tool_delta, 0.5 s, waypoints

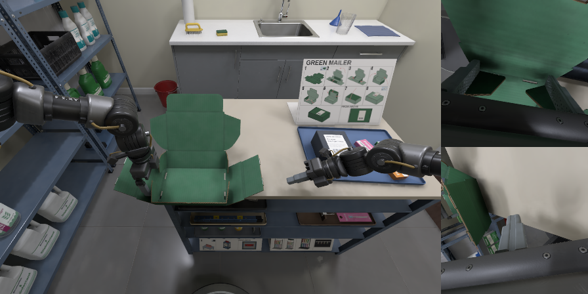R 254 594 370, -76 64 7, 64 77 0, 0. L -249 592 380, 0 100 -1, 1 1 100, 110. Base. Head 0 48. Camera 1522, 0 74 67, 100 0 0

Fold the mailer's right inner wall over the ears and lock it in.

R500500500500500500500 L470501502499498500500 B500500500
